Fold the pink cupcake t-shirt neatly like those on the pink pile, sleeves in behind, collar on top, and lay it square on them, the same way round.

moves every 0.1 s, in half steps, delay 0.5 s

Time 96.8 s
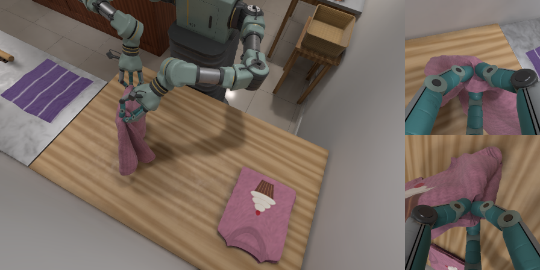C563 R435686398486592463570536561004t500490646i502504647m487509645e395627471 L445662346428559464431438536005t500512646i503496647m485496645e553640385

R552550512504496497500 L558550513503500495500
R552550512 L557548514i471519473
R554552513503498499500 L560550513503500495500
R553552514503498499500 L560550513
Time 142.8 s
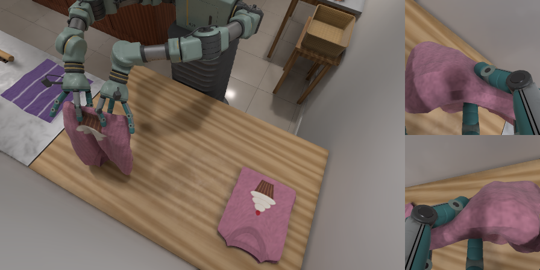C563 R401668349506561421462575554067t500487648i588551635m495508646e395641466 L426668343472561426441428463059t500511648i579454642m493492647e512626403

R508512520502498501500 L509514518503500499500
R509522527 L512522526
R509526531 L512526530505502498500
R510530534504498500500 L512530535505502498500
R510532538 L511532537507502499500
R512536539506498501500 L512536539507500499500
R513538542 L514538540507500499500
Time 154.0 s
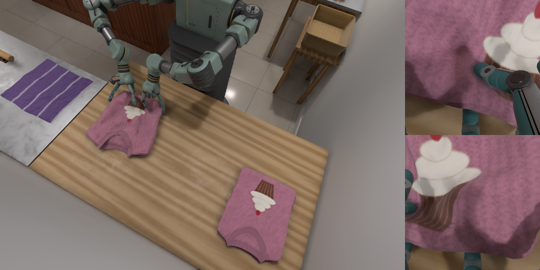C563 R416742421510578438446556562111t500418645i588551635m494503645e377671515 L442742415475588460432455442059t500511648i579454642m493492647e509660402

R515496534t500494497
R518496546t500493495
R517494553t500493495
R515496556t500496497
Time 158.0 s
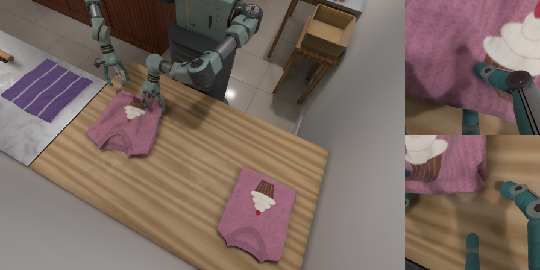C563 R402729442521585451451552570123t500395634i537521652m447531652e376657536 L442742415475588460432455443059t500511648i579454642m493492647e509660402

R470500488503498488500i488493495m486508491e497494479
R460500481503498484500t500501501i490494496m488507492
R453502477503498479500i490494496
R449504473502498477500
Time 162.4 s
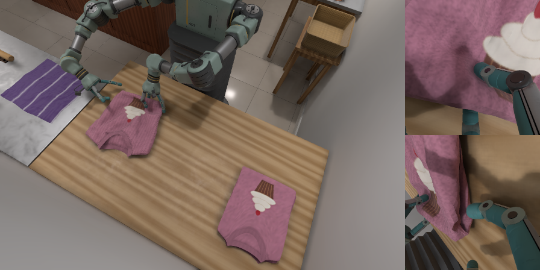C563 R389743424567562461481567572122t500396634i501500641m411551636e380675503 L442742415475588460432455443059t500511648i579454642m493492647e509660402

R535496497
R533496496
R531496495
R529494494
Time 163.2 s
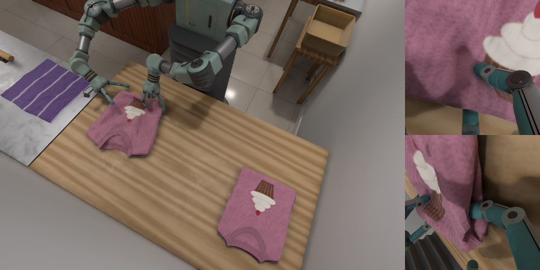C563 R399744422567562460481566572122t500396634i501500641m411551636e379675506 L442742415475588460432455442059t500511648i579454642m493492647e509660402

hold
hold
hold
hold
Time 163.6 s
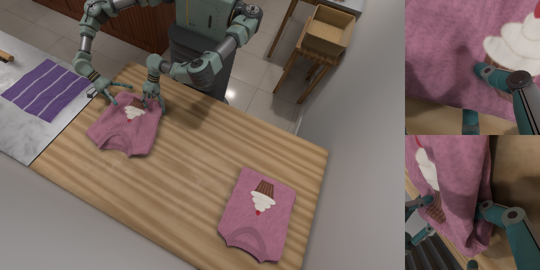C563 R403744421567562461481567572122t500396634i501500641m411551636e379674506 L442742415475588460432455443059t500511648i579454642m493492647e509660402

hold
R502498501
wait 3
R506496501
R511494501499500497500
R516494499
R519494498500498496500
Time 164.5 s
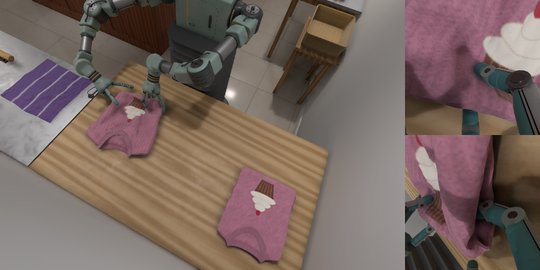C563 R403744421567562460481567572122t500396634i501500641m411551636e379674506 L442742415475588460432455443059t500511648i579454642m493492647e509660402

R521494499500498496500
R521494497498498495500
R523494498498498495500
R523494498498498495500
R525492499498498495500
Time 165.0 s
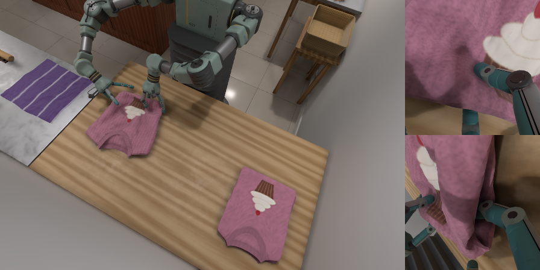C563 R405744421568561460482567572122t500396634i501500641m411551636e379675506 L442742415475588460432455443059t500511648i579454642m493492647e509660402

R526492497499498493500
R526492497498498495500
R524494496498496495500
R521494497498498495500
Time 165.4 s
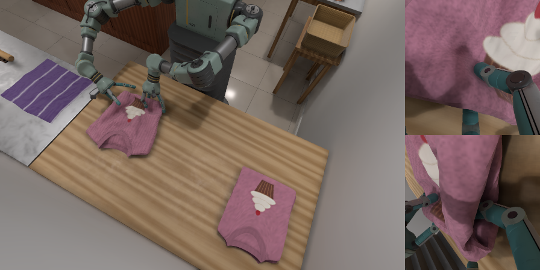C563 R407744421570560461483568571122t500396634i501500641m411551636e379675506 L442742415475588460432455442059t500511648i579454642m493492647e509660402

R521496499498498495500
R518496500500498496500
R515496501
R512494499
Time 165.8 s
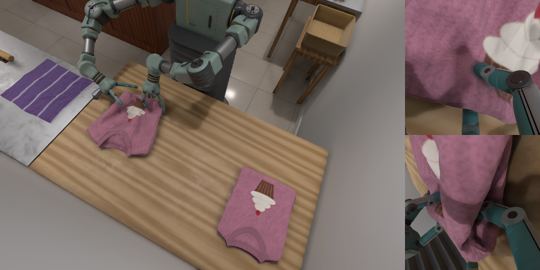C563 R411743420573556461484569571123t500396634i501500641m411551636e380677505 L442742415475588460432455442059t500511648i579454642m493492647e509660402

hold
hold
hold
hold
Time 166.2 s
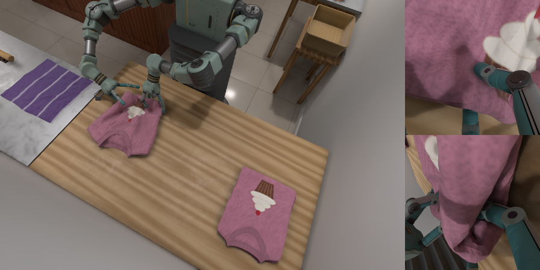C563 R414742420575554462485570570123t500396634i501500641m411551636e380678504 L442742415475588460432455442059t500511648i579454642m493492647e509660402

R495496506
R487496509498500499500
R477496511
R475496510
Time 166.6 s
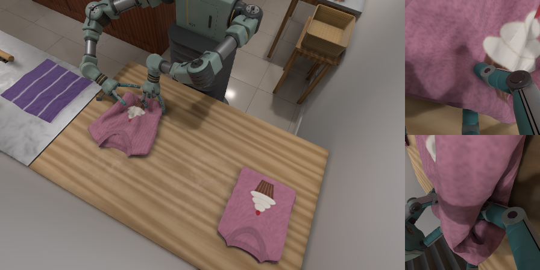C563 R415742420575554462485570570123t500396634i501500641m411551636e380678504 L442742415475588460432455443059t500511648i579454642m493492647e509660402

R476494508500500500500
R477492507
R480492504
R482492500
R487492494
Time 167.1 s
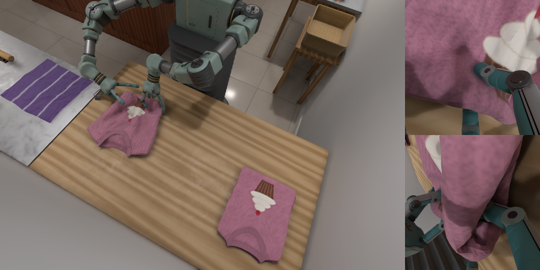C563 R413742421576553462485570570123t500396634i501500641m411551636e380678505 L442742415475588460432455443059t500511648i579454642m493492647e509660402

R492492489
R493490481
R495490478
R495490473
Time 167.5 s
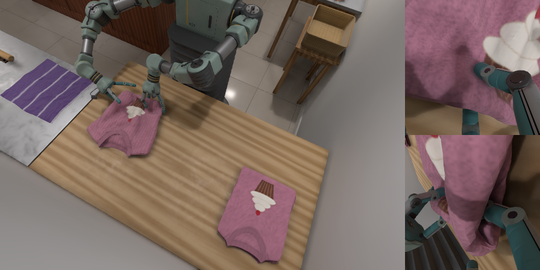C563 R408741421576553462485570570122t500396634i501500641m411551636e380677505 L442742415475588460432455443059t500511648i579454642m493492647e509660402

R495492473
R495494473
R498496472
R500496473
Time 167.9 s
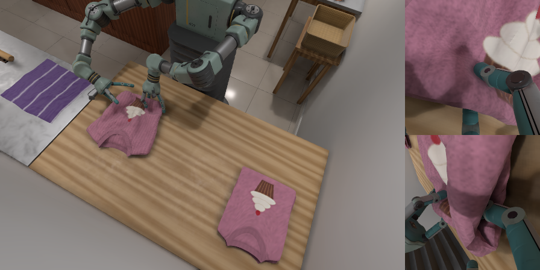C563 R406741419576553462485570570122t500396634i501500641m411551636e381677502 L442742415475588460432455443059t500511648i579454642m493492647e509660402

R502496472
R501496474
R503496475
R503496475
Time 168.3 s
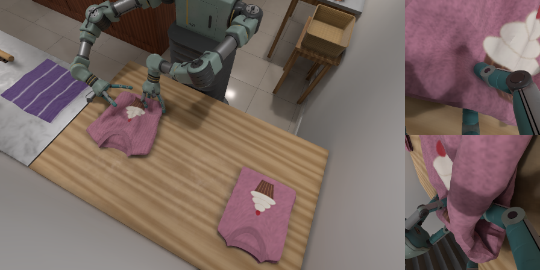C563 R405740415576553462485570570122t500396634i501500641m411551636e382678498 L442742415475588460432455442059t500511648i579454642m493492647e509660402

R506494474
R506494474
R508496475
R507496477
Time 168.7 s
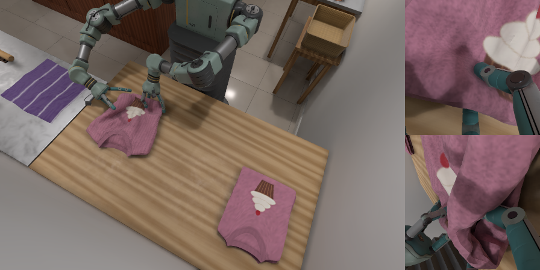C563 R405740410576553462485570570122t500396634i501500641m411551636e384678493 L442742415475588460432455443059t500511648i579454642m493492647e509660402

R509496478
R508496479
R509496482
R508496488
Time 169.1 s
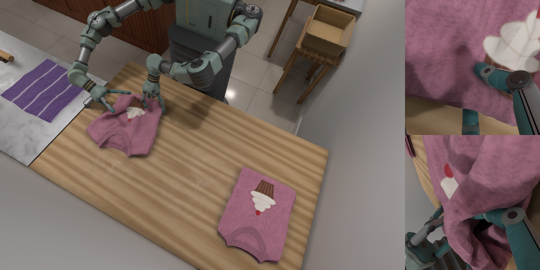C563 R405740406576553462485570570122t500396634i501500641m411551636e386679488 L442742415475588460432455443059t500511648i579454642m493492647e509660402

hold
hold
hold
hold
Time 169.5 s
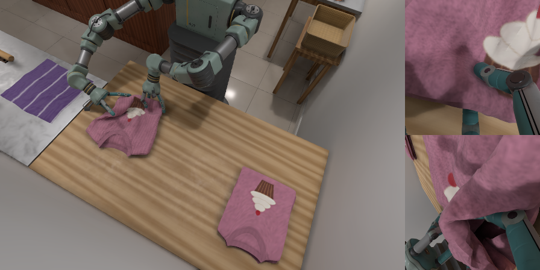C563 R406740401576553462485570570122t500396634i501500641m411551636e389680483 L442742415475588460432455443059t500511648i579454642m493492647e509660402

hold
hold
hold
R505496503
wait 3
R508498506
R514498509
R518500513
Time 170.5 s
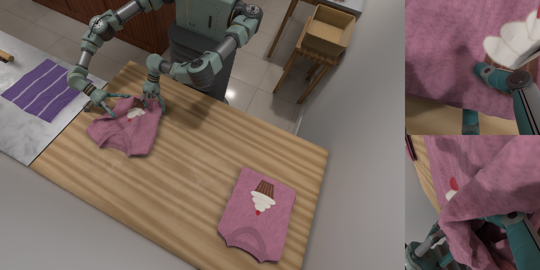C563 R406740401576553462485570570122t500396634i501500641m411551636e389680482 L442742415475588460432455443059t500511648i579454642m493492647e509660402

R520498514
R522500515
R524498514
R524500514
R523498516
R526498515
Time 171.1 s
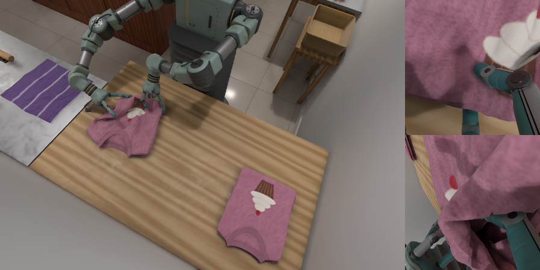C563 R407740401576553462485570570122t500396634i501500641m411551636e388680484 L442742415475588460432455442059t500511648i579454642m493492647e509660402

R526498515
R529498514e495498506
R531500515499500497500
R529498514
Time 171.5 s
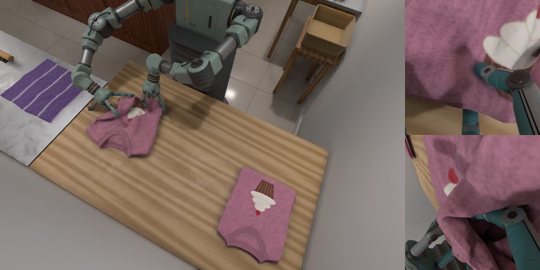C563 R411741404576553462485570570122t500396634i501500641m411551636e386680488 L442742415475588460432455443059t500511648i579454642m493492647e509660402

R528500516
R524498518501498498500
R521498521
R515496525
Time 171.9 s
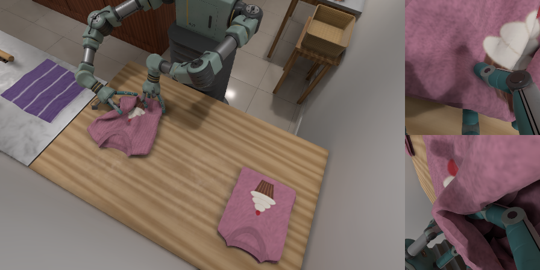C563 R415741406576553462485570570122t500396634i501500641m411551636e385679491 L442742415475588460432455443059t500511648i579454642m493492647e509660402

R511494528500500500500
R508494529
R506492529
R504494529
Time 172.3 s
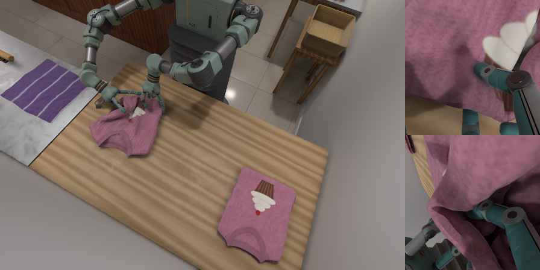C563 R418741408576552462486571570122t500396634i501500641m411551636e384679493 L442742415475588460432455442059t500511648i579454642m493492647e509660402

R504492529
R504494529
R502492528
R502494528
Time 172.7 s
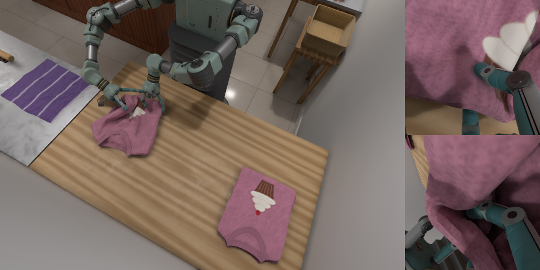C563 R420741412577552463486570570122t500396634i501500641m411551636e383679497 L442742415475588460432455442059t500511648i579454642m493492647e509660402

R500492527
R501492525
R499492524
R499492524
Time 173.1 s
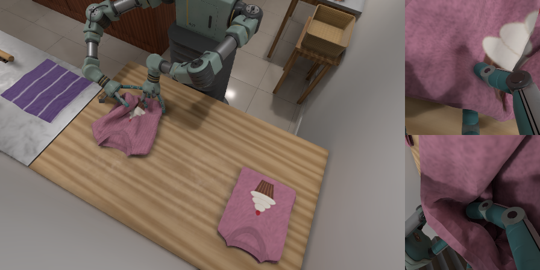C563 R420740416577552462486570570122t500396634i501500641m411551636e381678502 L442742415475588460432455443059t500510648i579454642m493492647e509660402

R498492523
R497492521
R498492519
hold
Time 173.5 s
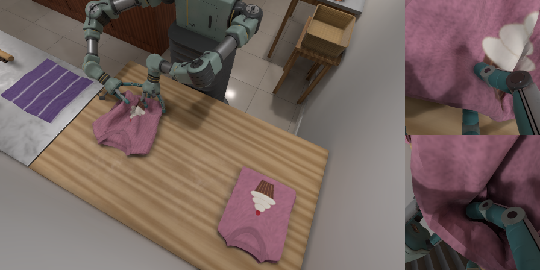C563 R419740421577552462486570570123t500396634i501500641m411551636e380677507 L442742415475588460432455443059t500510648i579454642m493492647e509660402

hold
R503496504
hold
hold
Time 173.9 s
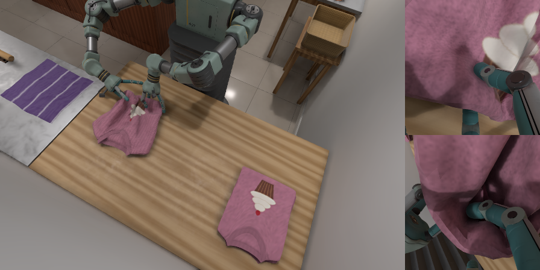C563 R419739424577552462486570570123t500396634i501500641m411551636e379676509 L442742415475588460432455443059t500510648i579454642m493492647e509660402

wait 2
R498498504
R494498504501500503500
R488498506500502504500
R486498506
R485498508500502504500
R485500508500502504500
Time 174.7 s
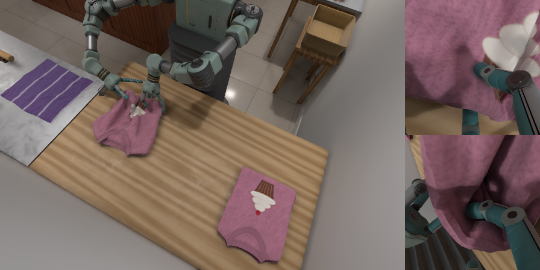C563 R418739426577552463486570570123t500396634i501500641m411551636e379676511 L442742415475588460432455442059t500510648i579454642m493492647e509660402

R482500509502502505500
R482502509502502505500
R480500508501502507500
R480502508501504507500
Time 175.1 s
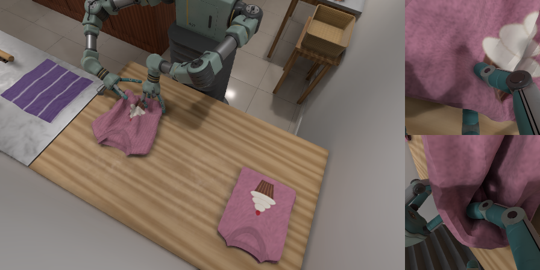C563 R416739426575553462485570570123t500396634i501500641m411551636e378675512 L442742415475588460432455442059t500510648i579454642m493492647e509660402

R481502507503504508500
R483502507503504508500
R486502506503502508500
R486502506501502507500
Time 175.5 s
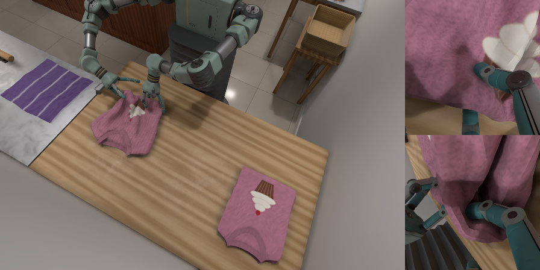C563 R413739427574556462484569570123t500396634i501500641m411551636e378674513 L442742415475588460432455443059t500510648i579454642m493492647e509660402

R488502507501502507500
R488502506
R493500505500502504500
hold
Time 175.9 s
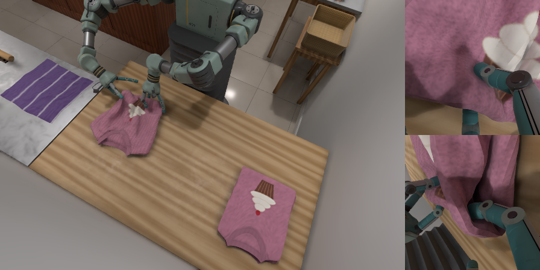C563 R409740428571559461483568572122t500396634i501500641m411551636e378673514 L442742415475588460432455443059t500510648i579454642m493492647e509660402

hold
hold
hold
hold
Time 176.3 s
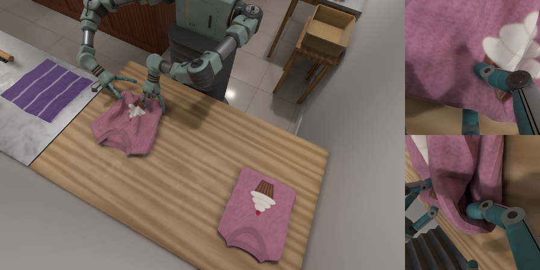C563 R407741429568562461481567572122t500396634i501500641m411551636e377673515 L442742415475588460432455443059t500510648i579454642m493492647e509660402

hold
R507498499501500503500
R511498496502502505500
R517498493501502507500
R520498492501504507500
R520498492501504507500
R521498493503504508500e499490488
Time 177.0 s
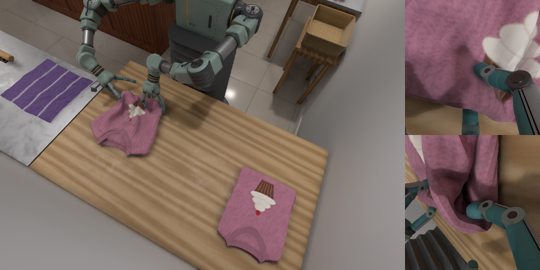C563 R406742429567562460481567572122t500396634i501500641m411551636e377672515 L442742415475588460432455442059t500510648i579454642m493492647e509660402

R520500494502504510500e498488486
R523500493502502510500
R523502493502502510500
R526502492501504507500
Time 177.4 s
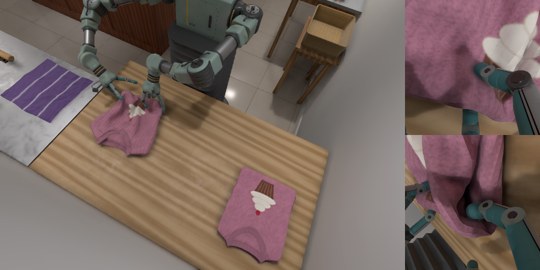C563 R409742428564565460480565573122t500396634i501500641m411551636e377672515 L442742415475588460432455442059t500510648i579454642m493492647e509660402

R525504494503504508500
R525502494501504507500
R525500494501502507500
R527500495
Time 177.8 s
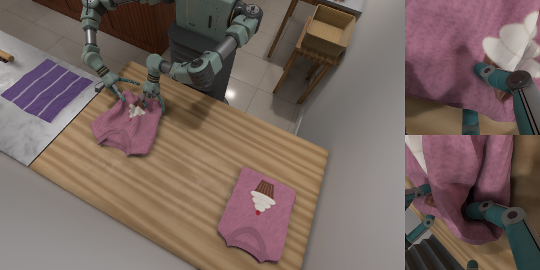C563 R412742427560569459478563574122t500396634i501500641m411551636e377669514 L442742415475588460432455442059t500510648i579454642m493492647e509660402

R527500495500502504500
R524500496
R524500496501502503500
R522498495
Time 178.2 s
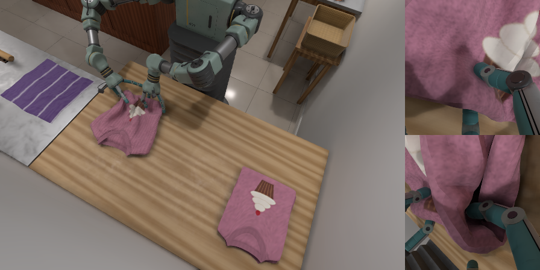C563 R415744426557571459477562575122t500396634i501500641m411551636e377668513 L442742415475588460432455442059t500510648i579454642m493492647e509660402

R522498495501500503500
R519498498
R514498498
R509496500
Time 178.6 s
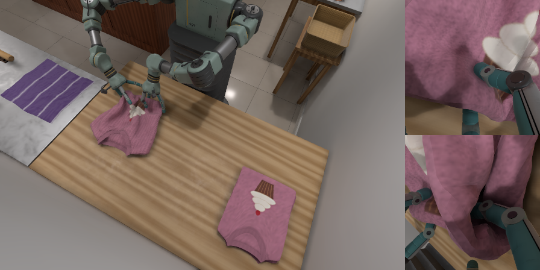C563 R418744425555572458476561575122t500396634i501500641m411551636e377668512 L442742415475588460432455443059t500510648i579454642m493492647e509660402

hold
hold
hold
hold
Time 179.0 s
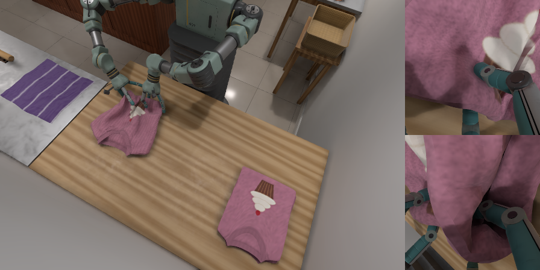C563 R421744424554573459476561576123t500396634i501500641m411551636e377668510 L442742415475588460432455443059t500510648i579454642m493492647e509660402

hold
R503498499
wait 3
R502488501499500497500 L502494501
R499480502498498495500 L503492499
R497470501498496490500 L501488498500498500500
R496464503497496488500 L502486496
R497458501498494486500 L500482496
R496454500496494485500 L501480494500498500500
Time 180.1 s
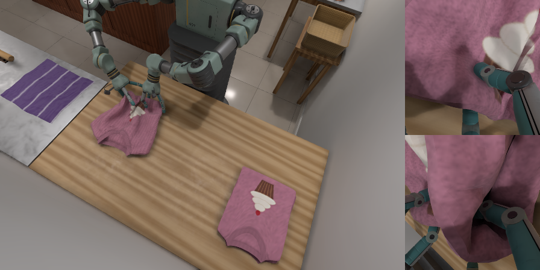C563 R422744424554573459476561576122t500396634i501500641m411551636e377668509 L442742415475588460432455443059t500510648i579454642m493492647e509660402

R496450498496494489500 L500476491
R497448496495496491500 L500472491502496501500
R495446493496498494500 L499468488
R494444490495498496500 L498464486500496500500
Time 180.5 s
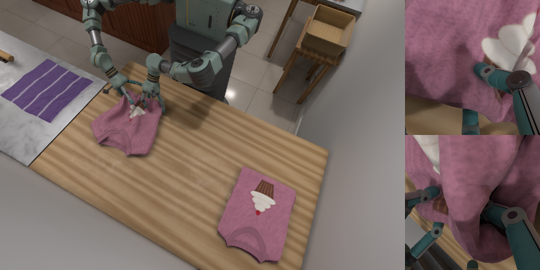C563 R421741424558570459477562575122t500396634i501500641m411551636e377668511 L442741414475588460432455442059t500510648i579454642m493492647e509660402

R491442487495498496500 L499460484500496500500
R490442484494496495500 L497456483
R490444480 L498452481501496498500
R489446477494496495500 L499452479
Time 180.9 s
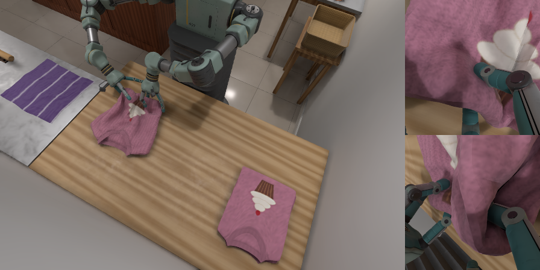C563 R420734424564566459479565573123t500396634i501500642m411551636e376667512 L441738413476588460433455441059t500510648i579454642m493492647e509657401

R488448474495498496500 L497450479
R487448472495498496500 L497448479500498500500
R487452472495498496500 L497448479500498500500
R487456472495498496500 L497446479500496500500
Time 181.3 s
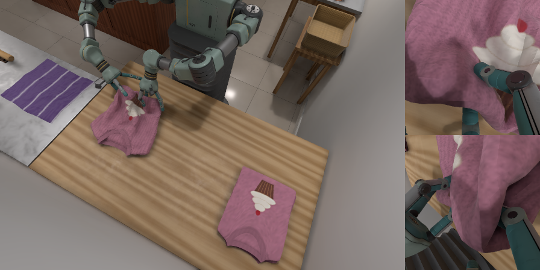C563 R418724421567562459480568571123t500396634i501500642m411551636e376664512 L440731410477589460434455439059t500510648i579454642m493492647e510652400

R487460472495498496500 L499450479
R489462472 L498452481
R492468476497498496500 L499458484500498500500
R494474480e505490476 L500464487
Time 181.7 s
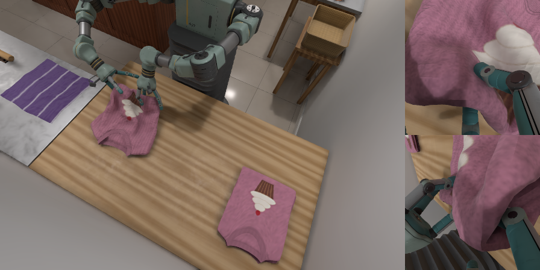C563 R416716417569559458481570569123t500396634i501500642m411551636e376662510 L440724407478589460435456438059t500510648i579454642m493492647e512647399

R497482488 L502476492
L502486496
hold
hold
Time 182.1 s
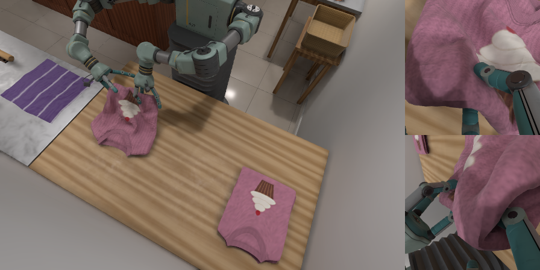C563 R414710412571557458482572567123t500396634i501500642m411551636e377662507 L439717403479589459435456438059t500510648i579454642m493492647e513643399

hold
hold
hold
hold
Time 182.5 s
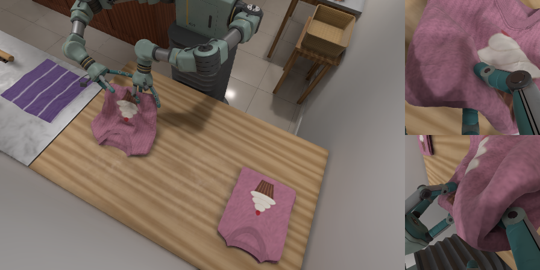C563 R413707410571556458483573566123t500396634i501501642m411551636e377660504 L439712401479589459436456437059t500510648i579454642m493492647e513640399

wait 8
R501490498497500501500 L503490499
R499482493497498501500 L501482494500498500500
R497472488496498500500 L501472489
R497466483496496500500 L499462484502496501500
R496458480496496500500 L501454480502496501500
R496452476495496502500 L500448478
R498444472493494501500 L502442477501496498500
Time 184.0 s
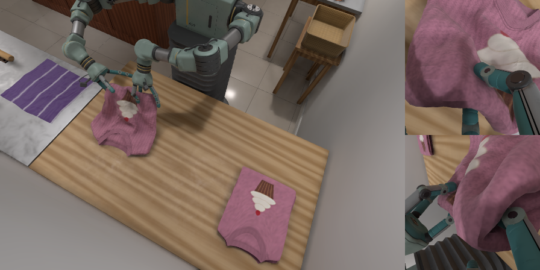C563 R412707409571556457483573566123t500396634i501501642m411551636e377660504 L439712401479589459436456437059t500510648i579454642m493492647e513640399

R501440471493494501500 L503436475501494498500
R501434470491494500500 L506432474500494500500
R504432469491494500500 L509428473502492501500
R505430467491494500500 L512426475
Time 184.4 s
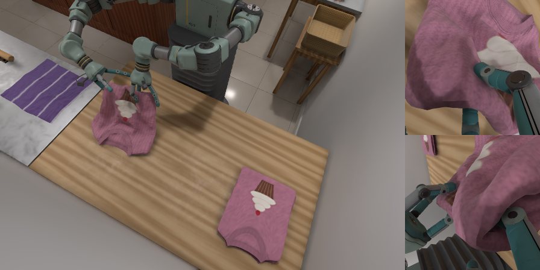C563 R412703407572555457482574564123t500396634i501501642m411551636e377659502 L438707399480589460437457436059t500510648i579454642m493492647e514637399

R508430466490492502500 L514424476500492500500
R511428468490492502500 L519424480500494500500
R515428469490492502500 L521424484500492500500
R518428471489488499500 L524424487503488499500
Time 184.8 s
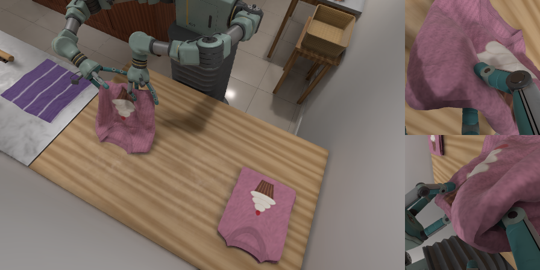C563 R411693402574553458479577560123t500396634i501501642m411551636e379655496 L438697394482590460439457433059t500510648i579454642m493492647e516630399

R520428472488486501500 L528426489503484499500
R525432472487482500500 L529428490504482500500
R528434469487482500500 L533430492504480500500
R534438472487482500500 L535434492504480500500
